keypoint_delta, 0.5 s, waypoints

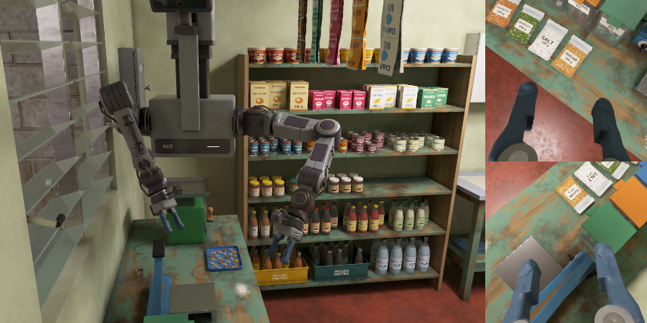R -213 557 1192, 43 82 -38, -39 -22 -90, 55. L 105 592 1080, -43 81 -40, -51 15 84, 56. Base. Camera 927, 0 27 96, 100 0 0

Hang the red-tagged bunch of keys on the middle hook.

R471511509480511528509510519 L500501500 B500500500
